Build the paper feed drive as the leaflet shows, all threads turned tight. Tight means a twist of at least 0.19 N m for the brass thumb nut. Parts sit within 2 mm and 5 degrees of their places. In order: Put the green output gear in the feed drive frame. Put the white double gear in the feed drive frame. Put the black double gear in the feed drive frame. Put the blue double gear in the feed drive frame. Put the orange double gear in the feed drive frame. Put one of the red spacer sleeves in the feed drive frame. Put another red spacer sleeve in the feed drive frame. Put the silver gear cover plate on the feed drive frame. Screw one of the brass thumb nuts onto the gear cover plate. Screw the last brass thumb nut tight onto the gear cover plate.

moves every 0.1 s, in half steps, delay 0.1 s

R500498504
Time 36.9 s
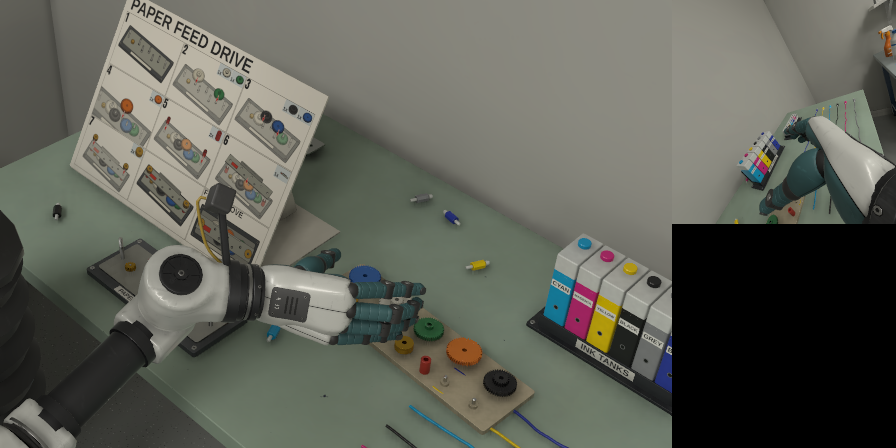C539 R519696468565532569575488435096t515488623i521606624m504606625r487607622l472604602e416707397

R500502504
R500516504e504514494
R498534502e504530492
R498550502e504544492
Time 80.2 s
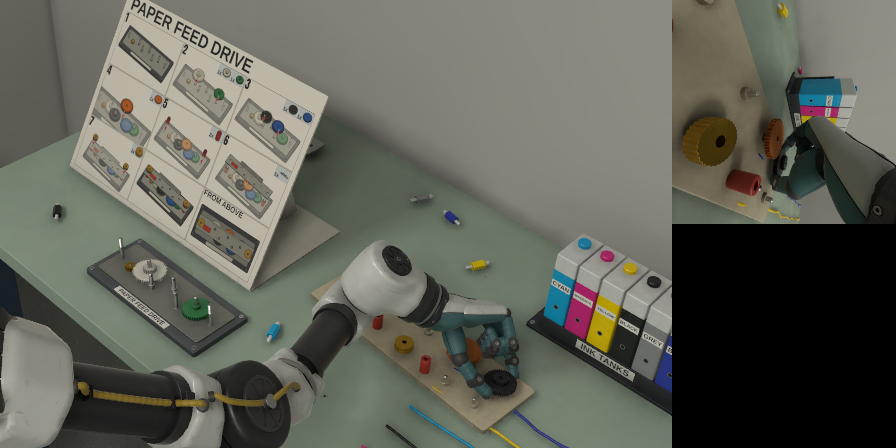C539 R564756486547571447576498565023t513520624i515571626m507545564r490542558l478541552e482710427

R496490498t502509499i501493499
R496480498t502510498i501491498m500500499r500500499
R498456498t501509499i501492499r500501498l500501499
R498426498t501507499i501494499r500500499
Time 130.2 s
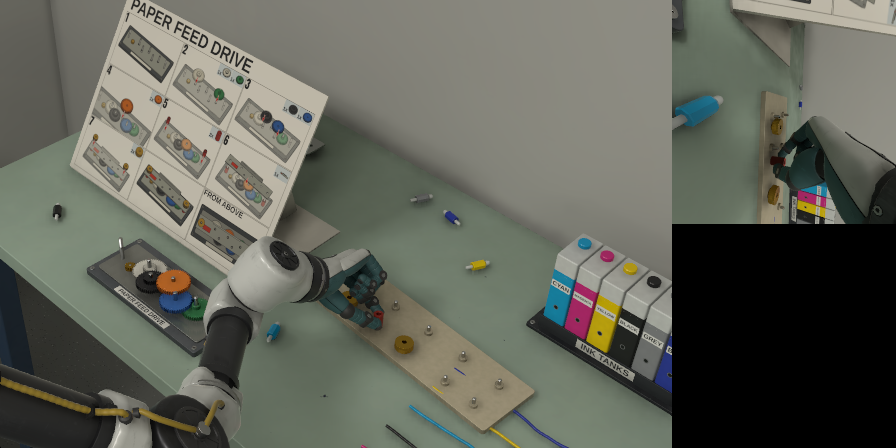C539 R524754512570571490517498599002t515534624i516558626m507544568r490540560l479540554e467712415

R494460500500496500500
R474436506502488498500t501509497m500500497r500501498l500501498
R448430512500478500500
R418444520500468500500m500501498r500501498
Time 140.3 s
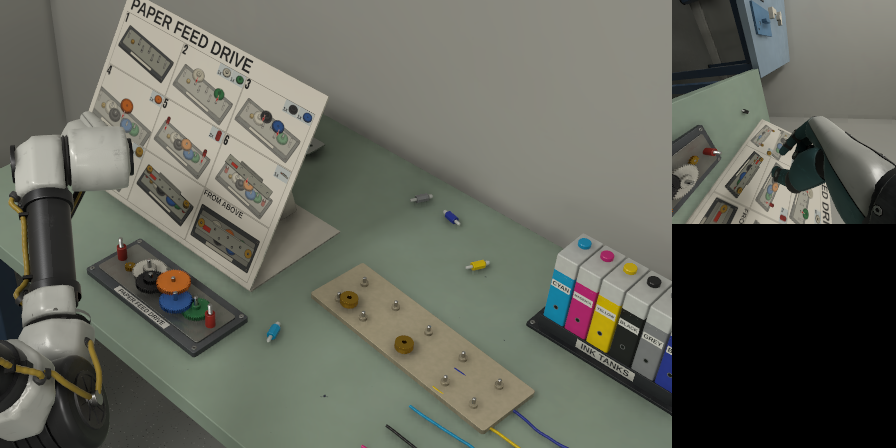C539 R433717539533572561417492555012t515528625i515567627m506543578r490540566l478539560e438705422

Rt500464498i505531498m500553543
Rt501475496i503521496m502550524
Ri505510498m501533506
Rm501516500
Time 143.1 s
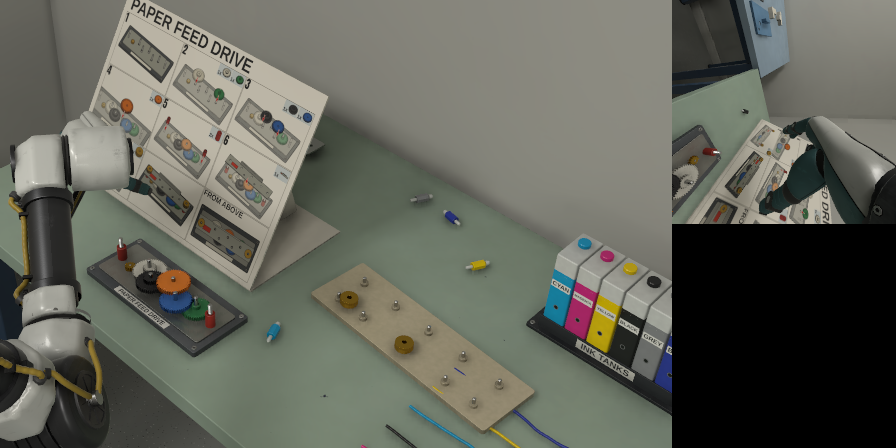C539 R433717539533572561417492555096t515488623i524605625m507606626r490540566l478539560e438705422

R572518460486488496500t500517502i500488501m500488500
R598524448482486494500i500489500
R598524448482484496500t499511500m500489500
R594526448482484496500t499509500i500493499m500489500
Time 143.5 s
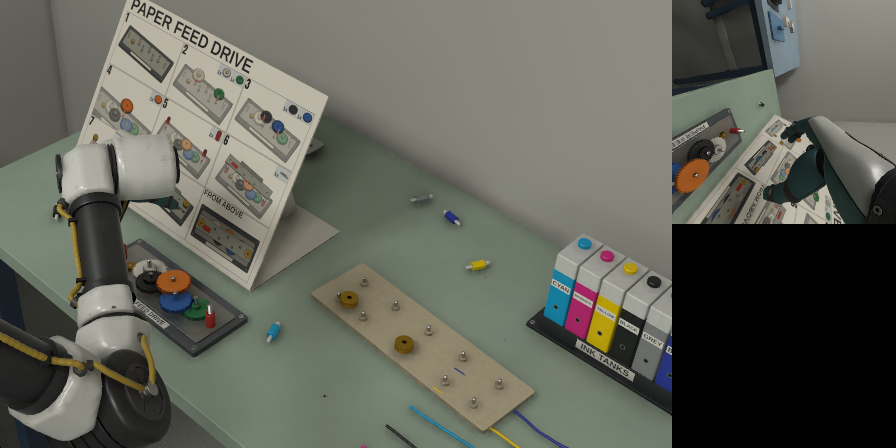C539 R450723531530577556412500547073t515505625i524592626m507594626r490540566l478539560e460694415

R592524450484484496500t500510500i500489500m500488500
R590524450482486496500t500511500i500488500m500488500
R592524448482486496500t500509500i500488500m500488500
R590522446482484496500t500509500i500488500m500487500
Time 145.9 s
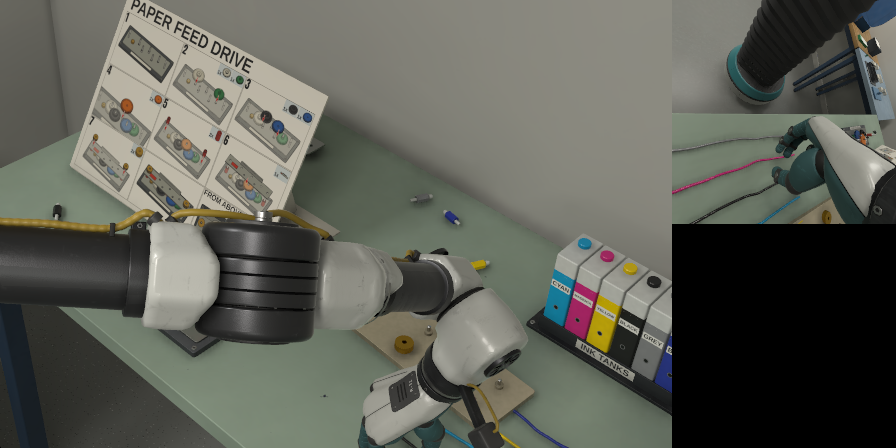C539 R532744443522595520403524493020t515529624i524564625m507565625r490540566l479539560e489644407

R492492500500500498500
R492492500
hold
hold
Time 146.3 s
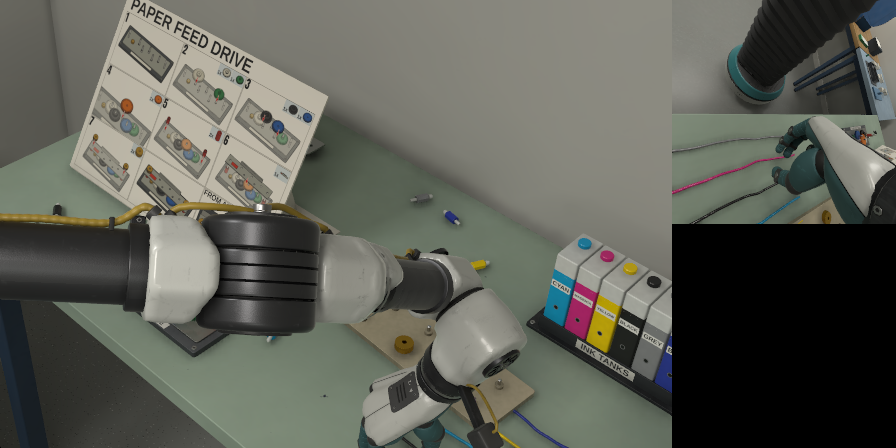C539 R532744443523595520403525493020t515529624i524564625m507565625r490540566l479539560e489642407

B502498503
B507491511
B515482522
B523473533
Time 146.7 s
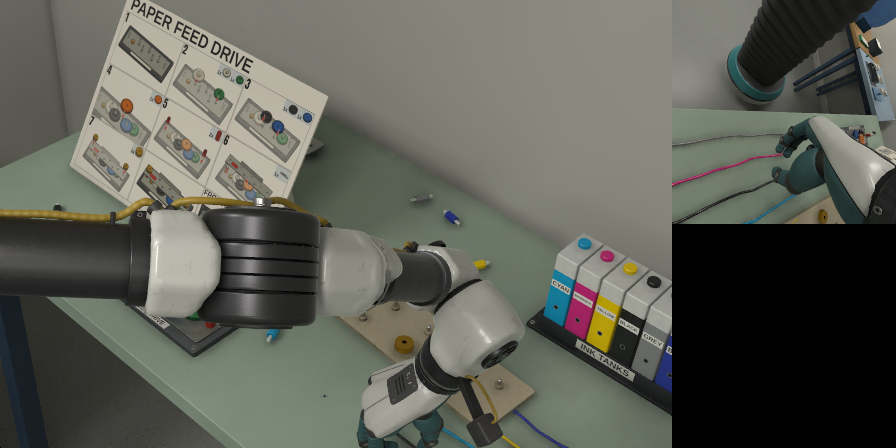C539 R532743447523595521404525491020t515529624i524564625m507565625r490540566l479539560e490643410

B531465544
B536458552
B540454557
B543452561
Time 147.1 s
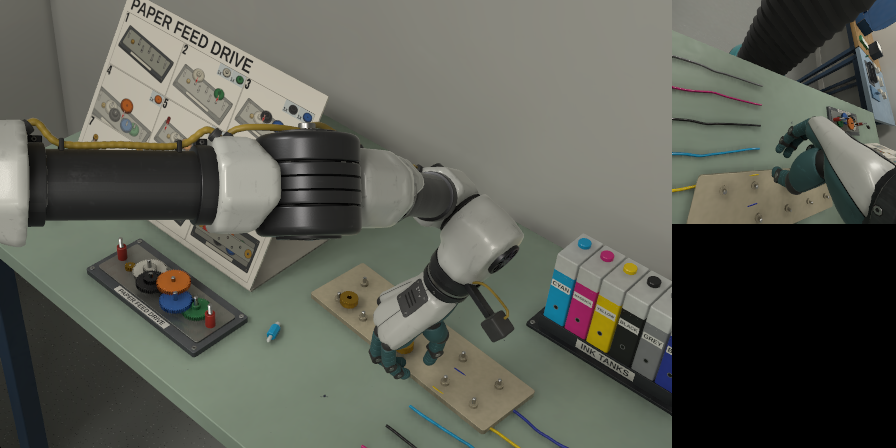C539 R536744487519595523406524478020t515529624i524564625m507565625r490540566l479539560e499643439

B544452562
B543452561
B541454558
B537459553
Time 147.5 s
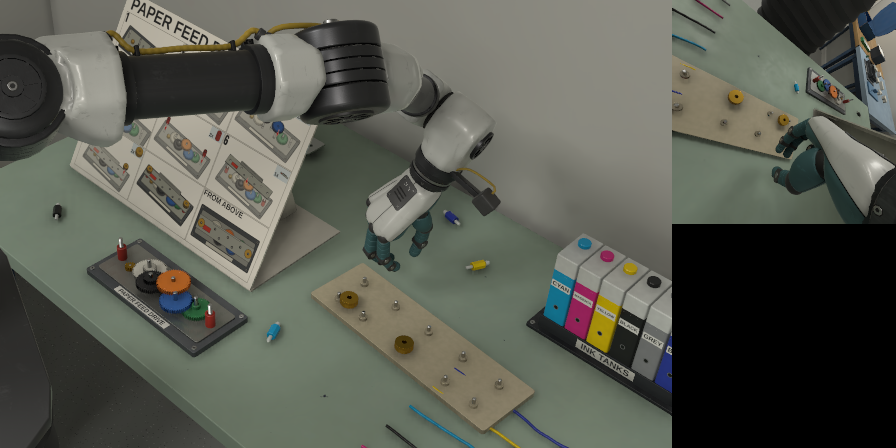C539 R533744538515595526411525461020t515529624i524564625m507565625r490540566l479539560e505642485

B531465545
B524473534
B516481524
B508491512
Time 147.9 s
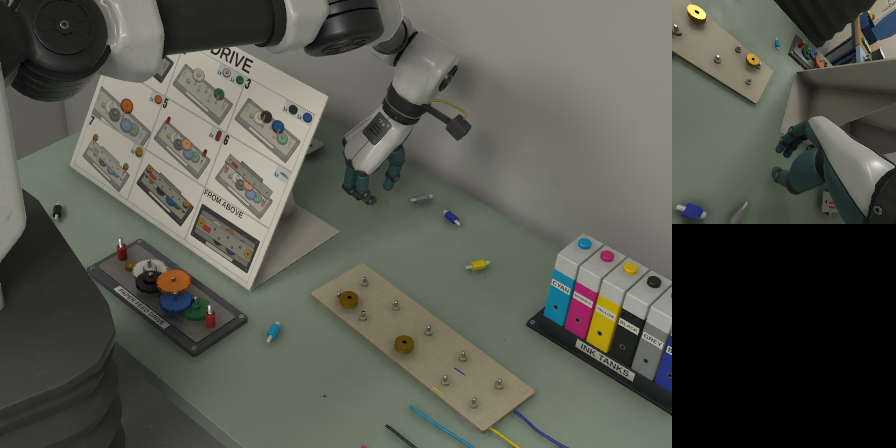C539 R526745573512596527417524450020t515529624i524564625m507565625r490540566l479539560e504642519

R494484482
hold
R494486486500500502500
hold
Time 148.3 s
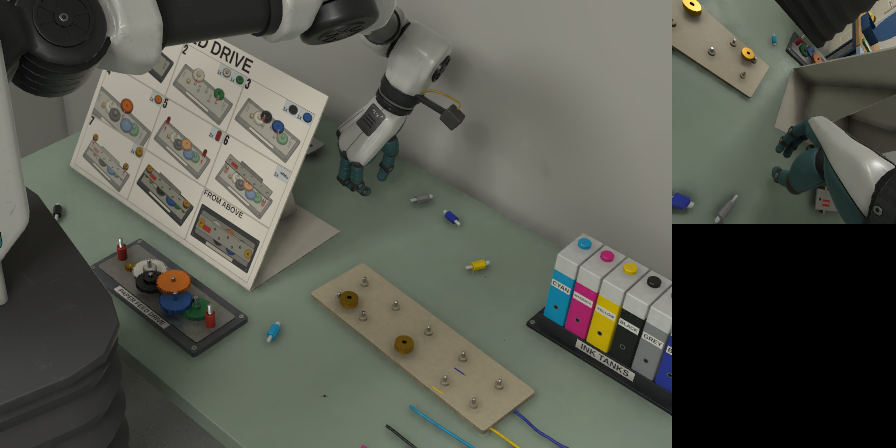C539 R524743574512595528417525449020t515529624i524564625m507565625r490540566l479539560e503641525

hold
R496498502500500498500
R496496500
hold
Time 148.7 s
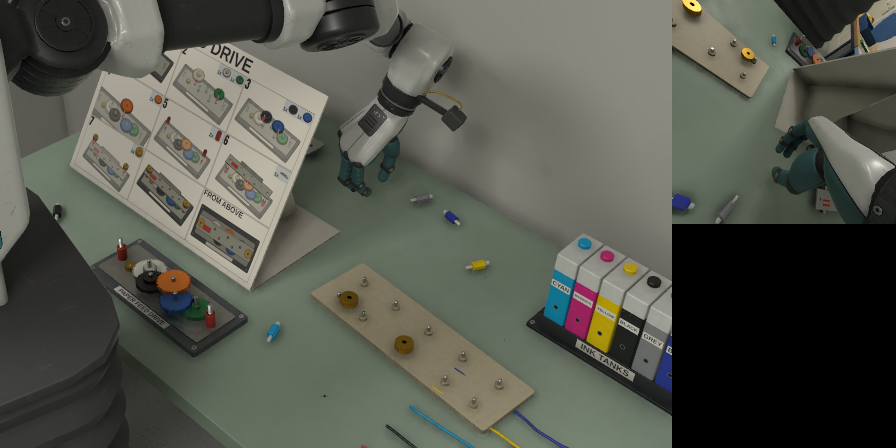C539 R525744575511596528417524449020t515529624i524564625m507565625r490540566l479539560e503643523

hold
hold
B504498507
B514494522
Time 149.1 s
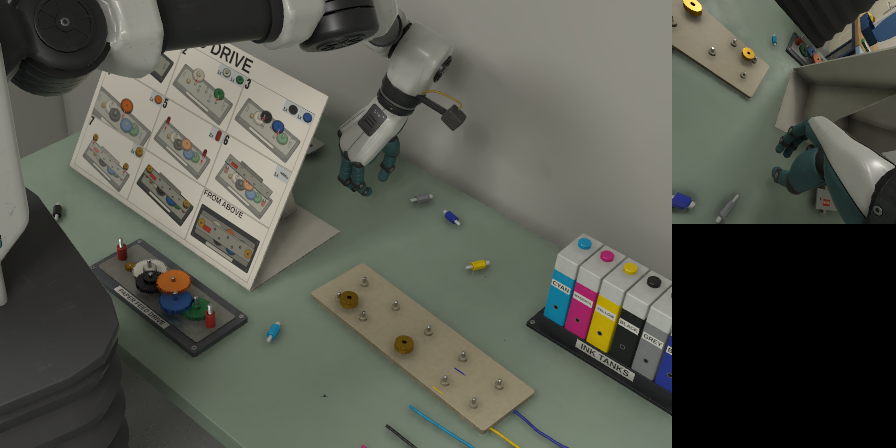C539 R525744575511595528417524449020t515529624i524564625m507565625r490540566l479539560e503643524

B525490540
B535486554
B540484561
B540485561
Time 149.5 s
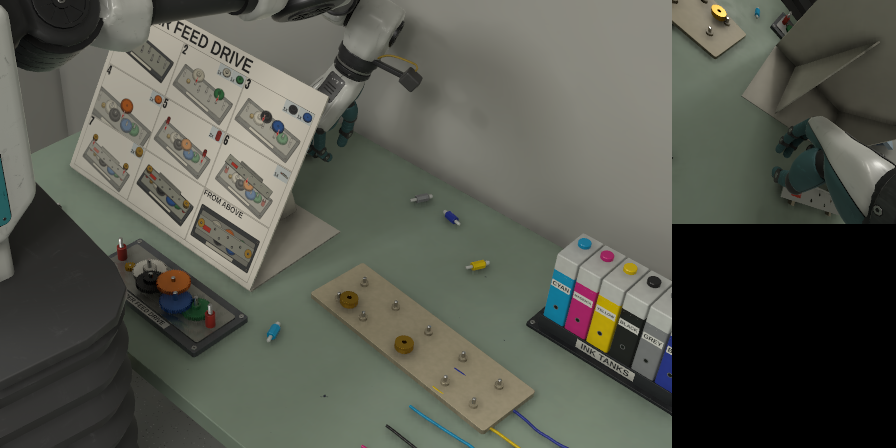C539 R505743601507595529424524439020t515529624i524564625m507565625r490540566l479539560e493643543

B533487553
B525490540
B512495520
hold
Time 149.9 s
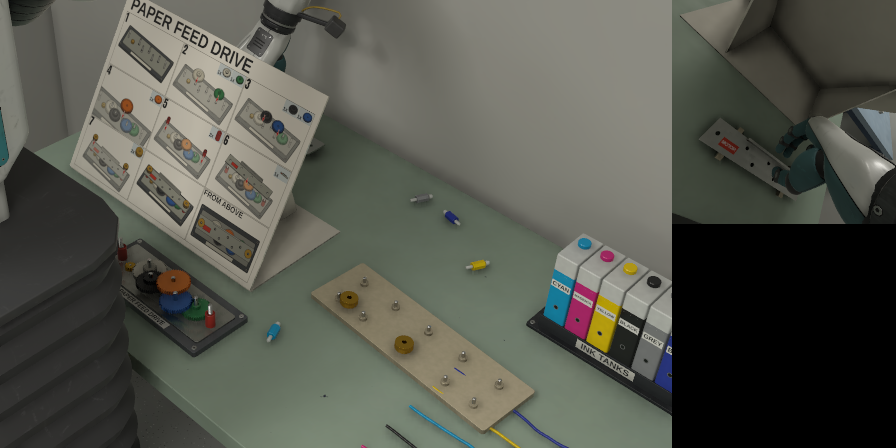C539 R479745630504596529434524429020t515529624i524564625m507565625r490540566l479539560e473642573

hold
hold
R494492494
hold
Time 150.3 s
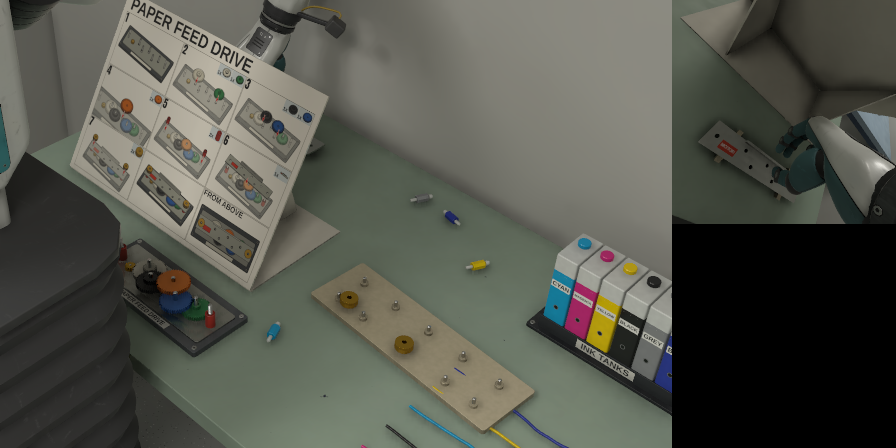C539 R480743628503595530434525429020t515529624i524564625m507565625r490540566l479539560e472643574

R492496500
hold
hold
hold
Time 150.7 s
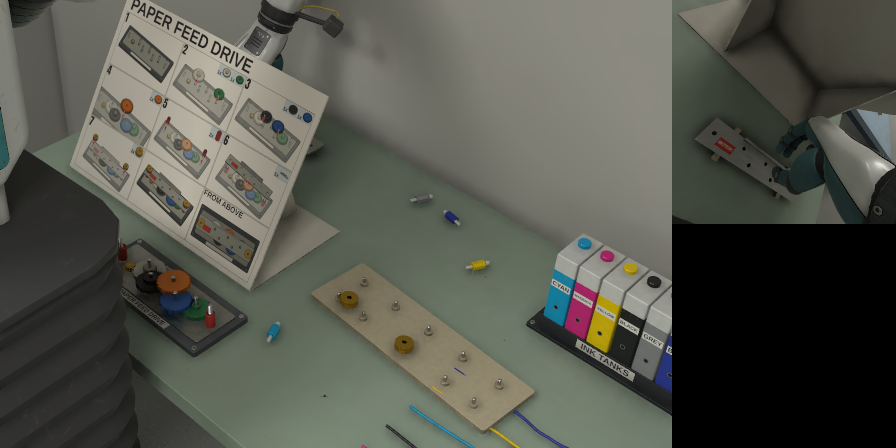C539 R479744629503595529434524429020t515529624i524564625m507565625r490540566l479539560e472643574

hold
R496502488
R496510484
R498518484
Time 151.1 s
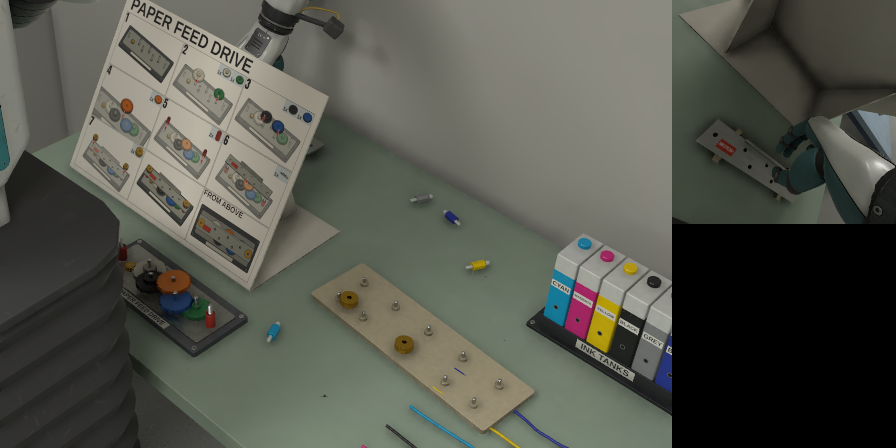C539 R479745628503595530434524429020t515529624i524564625m507565625r490540566l479539560e472643574

R498520490
R496522494
R496520496
R496516494
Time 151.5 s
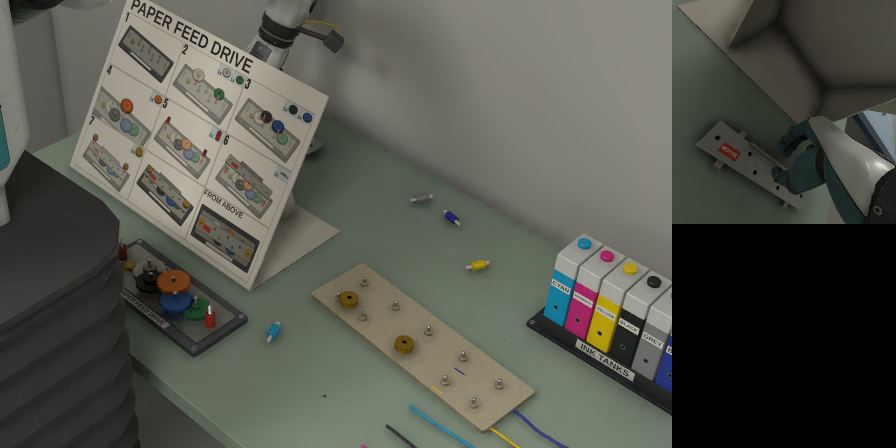C539 R479750627503595530434524429020t515529624i524564625m507565625r490540566l479539560e474649571

R496510494
R496502496
hold
hold
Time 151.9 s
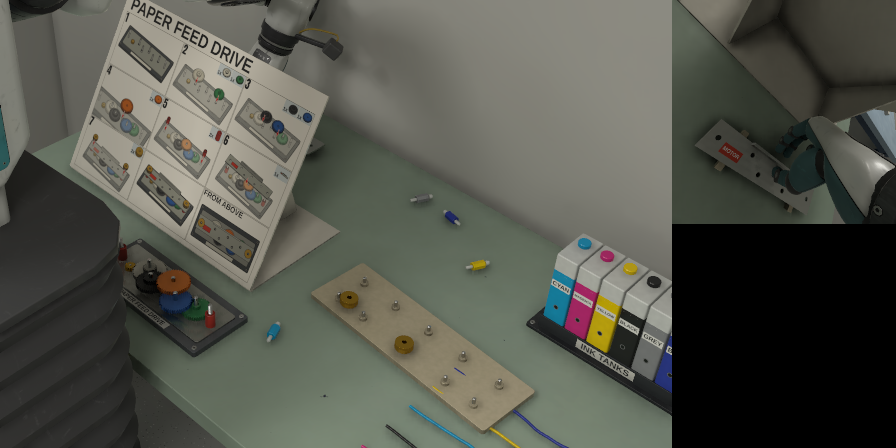C539 R479753627503595530434524429020t515529624i524564625m507565625r490540566l479539560e473655569

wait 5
R496494494
R494492494
R492492492
hold
hold
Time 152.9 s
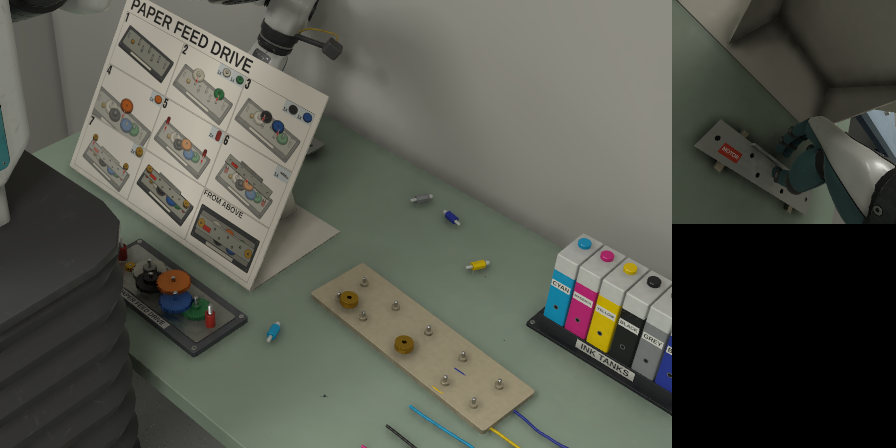C539 R479753627503595530434524429020t515529624i524564625m507565625r490540566l479539560e474654569

hold
R498496500
R498498502t500505500i500496500m500495500
R496498500
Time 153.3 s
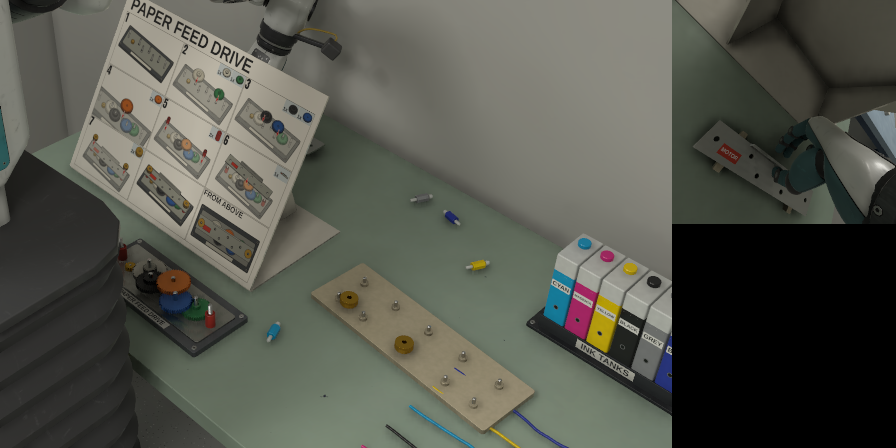C539 R479753627503595530434524429020t515529624i524564625m507565625r490540566l479539560e474654569

Ri500496500m500495500
Rt500504500i500496500m500495500
Ri500496500m500495500
Rt500504500i500496500m500495500
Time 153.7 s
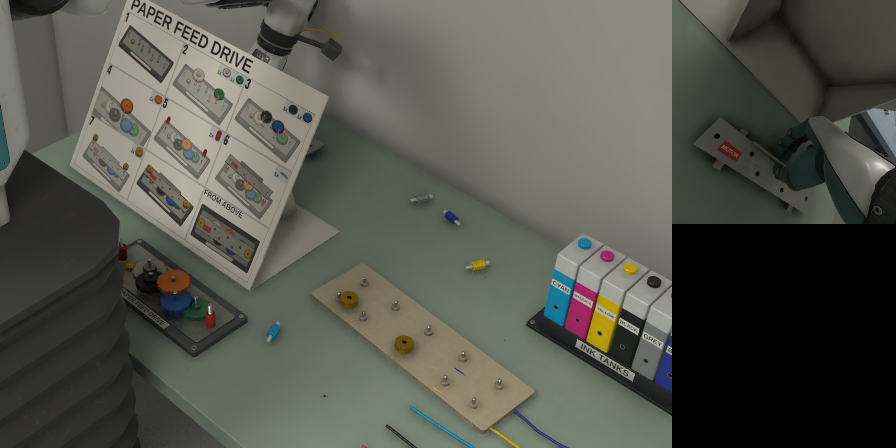C539 R479753627503595530434524429008t515535624i524558625m507558625r490540566l479539560e473656569

Rt500504500i500495500m500495500
Rt500504500i500495500m500495500
Rt500499500i500495500m499500500
Rt501506498i499498499m499498498l500500499
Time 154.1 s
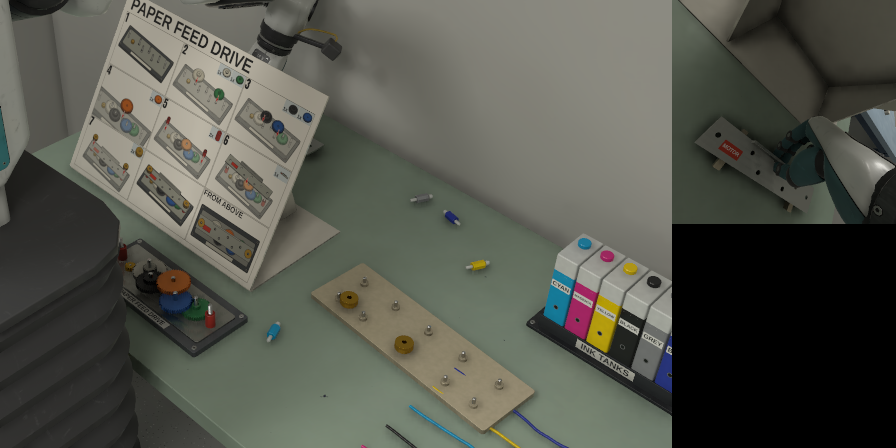C539 R479753627503595530434524429002t515537625i524554626m507554626r490540566l479539560e473656569

Rt501512496i498497498m499495497r500500497l500500498
Rt502517494i498496497m500493497l501500497
Ri499495497r500500497
Ri499494498r500500497l501501497
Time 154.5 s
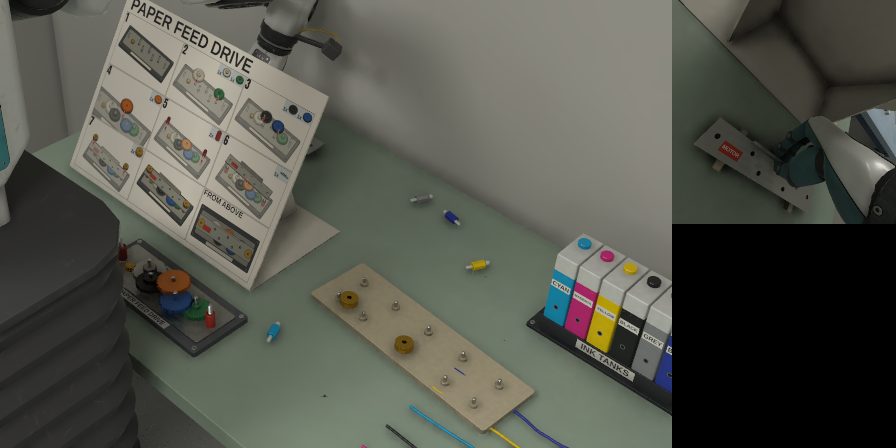C539 R479753627503595530434524429000t515538624i523554625m506553625r490540564l479539558e473656569

Rt501513495m499493496r500500497
Rr500500497l500500498
Rr500501497l500500498
hold
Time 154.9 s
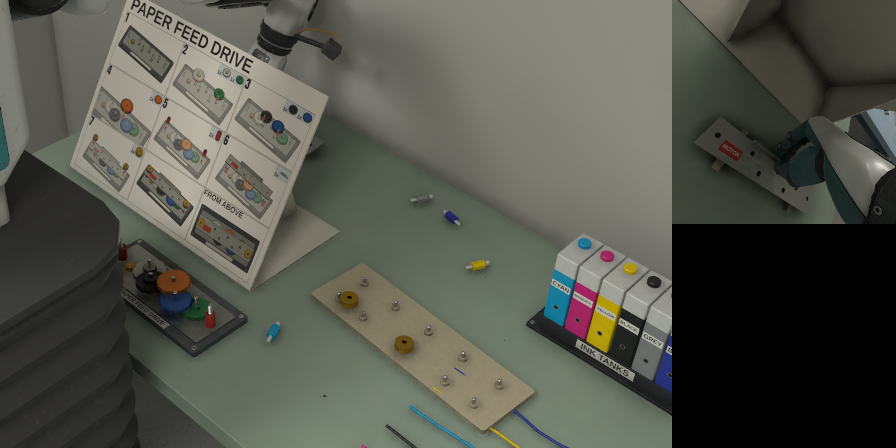C539 R479753627503595530434524429000t515539624i523553625m506553625r490540561l479540555e473656569

R496488496r500501497l500501498
R496474496
R498458498
R498446504500500500500r500501499l500501499
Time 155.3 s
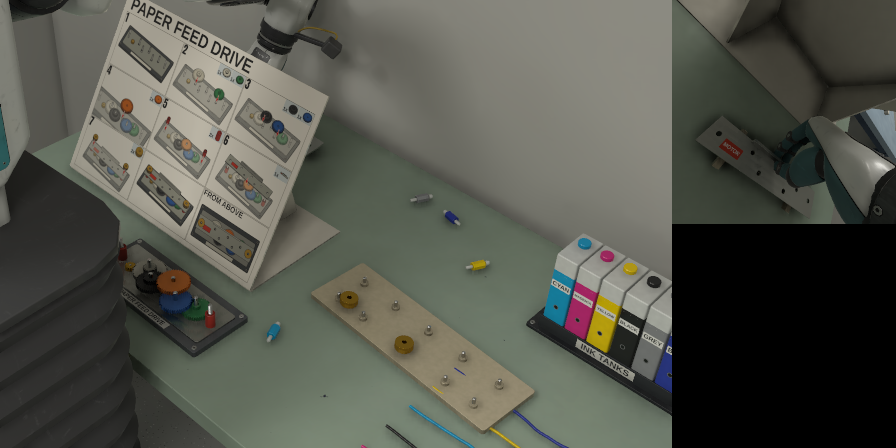C539 R479752627503595529434524429000t515539624i523554625m506553625r490541557l478540552e474654570

R498452504
hold
R496488494r499502499l500501499
hold
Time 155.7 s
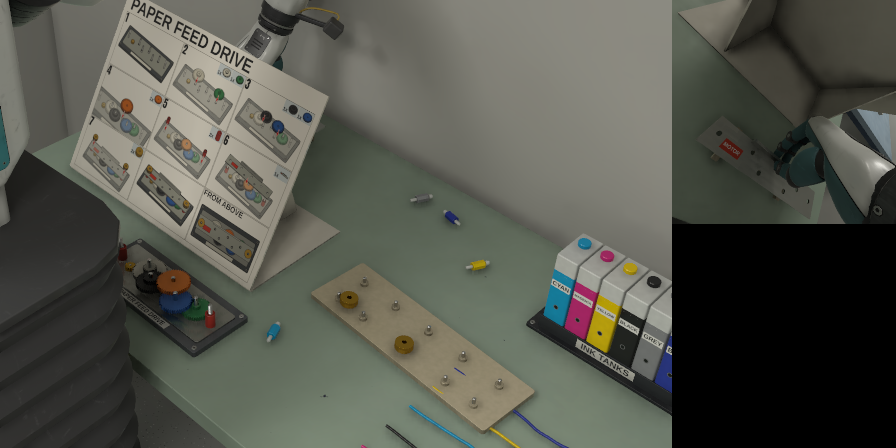C539 R479745629503596529434524429000t515539624i523554625m506553625r490542557l478541552e473645573

R496492494
hold
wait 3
B500500499
B494503490
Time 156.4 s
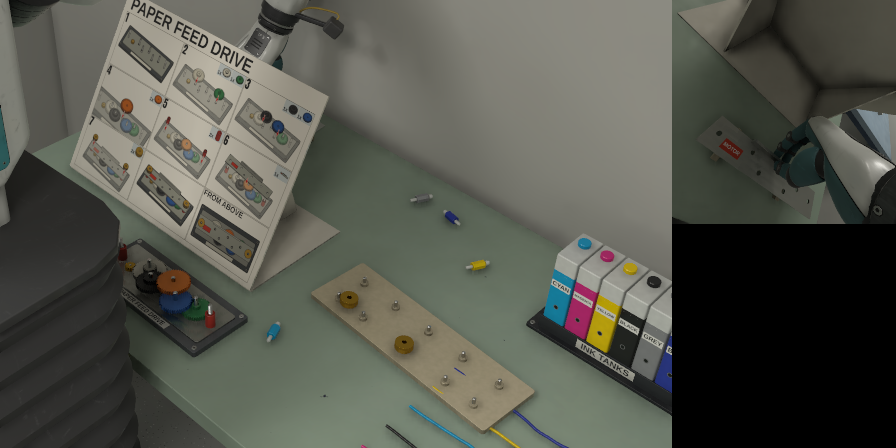C539 R479745629503596529434524429000t515539624i523554625m506553625r489543556l478542551e473645573

B485508474
B474514457
B467519443
B462522436
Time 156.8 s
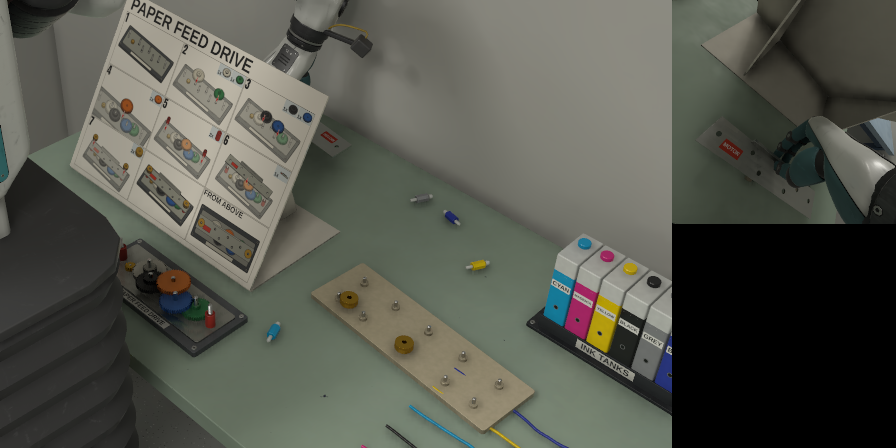C539 R495745614506596528428524435000t515539624i523554625m506553625r489543556l478542551e481644561

B463521437
R490488494 B467519443
Rt500513495m500494497 B475514455
R490496506 B485509472
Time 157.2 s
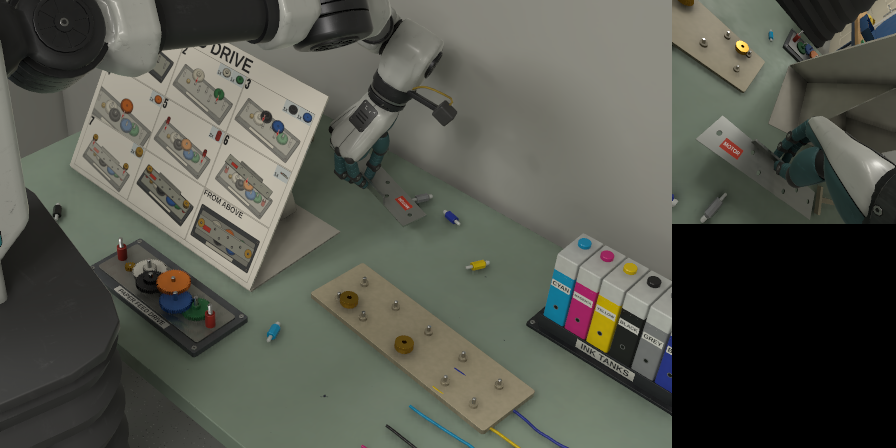C539 R524744574511595528417524449000t515539624i523554625m506553625r489543556l478542551e501644527

B494504489
B495505496
B488511493
B480518486
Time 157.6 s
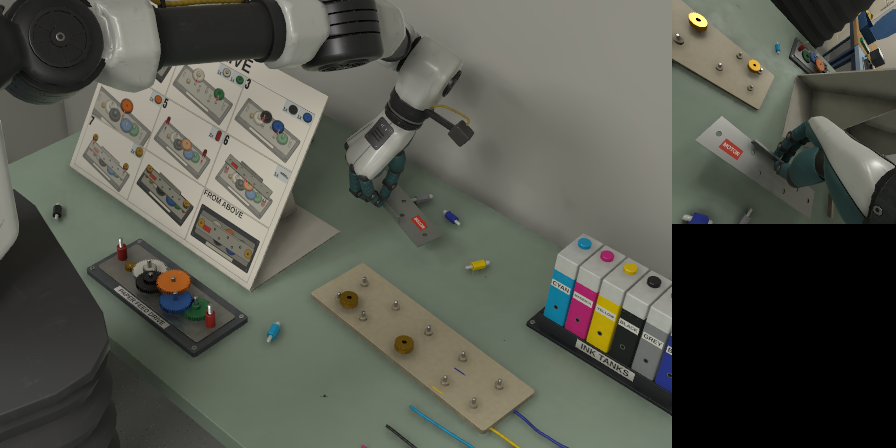C539 R527745567512596527415524453000t515539624i523554625m507553625r489543556l478542551e505645515

R498486480 B472525480
B465531476
B461535473
R492488490 B457539470
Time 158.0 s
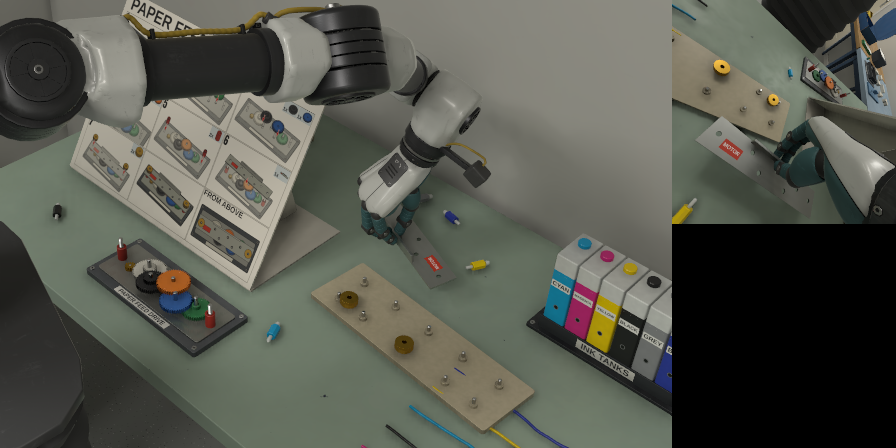C539 R532745541514596526413524458000t515539624i523554625m507553625r489543556l478542551e506644496

B456541468
B455542467
B457541468
B457540469
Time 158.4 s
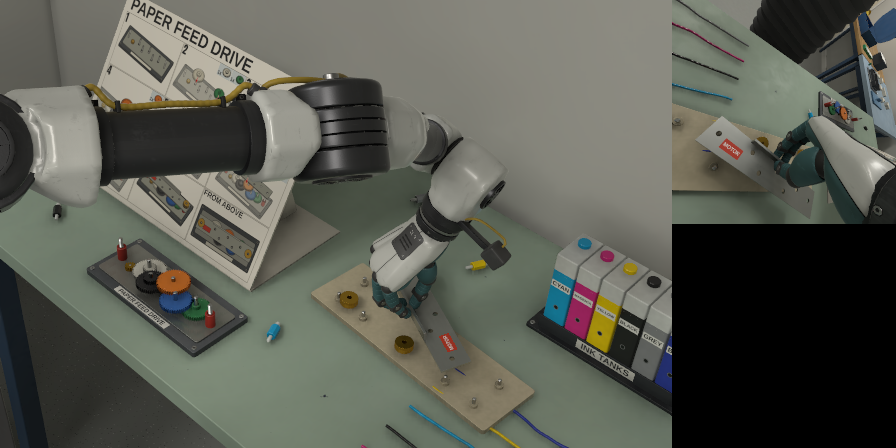C539 R535744503516596525409524466000t515539624i523554625m507553625r489543556l478542551e505644460

R494494500 B459538471
R494494500 B464533474
B470527478
B475522482
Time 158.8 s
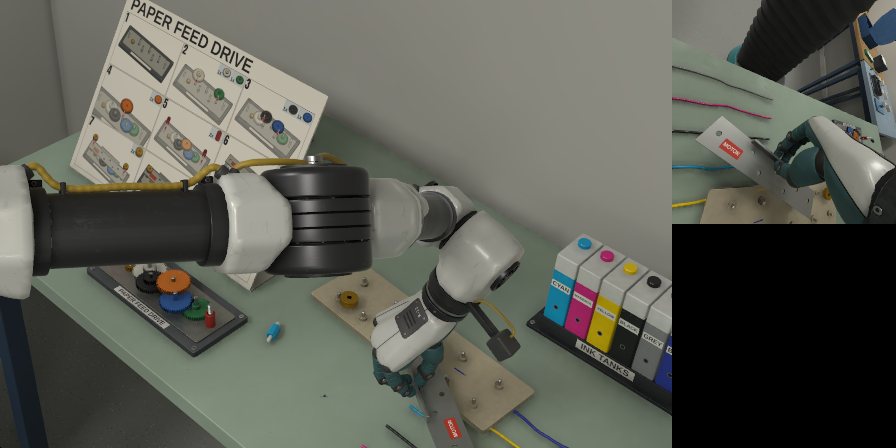C539 R535744469518595524407524474000t515539624i523554625m507553625r489543556l478542551e501645428

B482516487
B491509493
hold
hold
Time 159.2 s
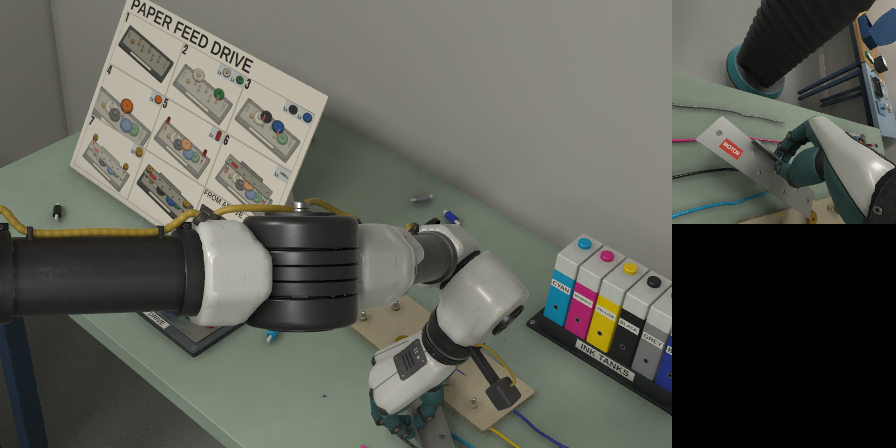C539 R534744456519595523406524477000t515539624i523554625m507553625r489543556l478542551e498645413

hold
Rt499512496m499493497
hold
hold
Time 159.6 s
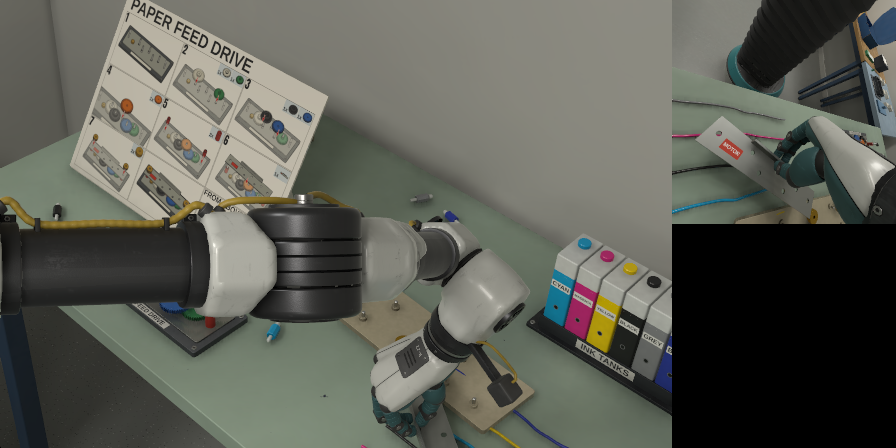C539 R534745457519596523406524477000t515539624i523554625m507553625r489543556l478542551e498645413

hold
hold
hold
R486488522498516500500
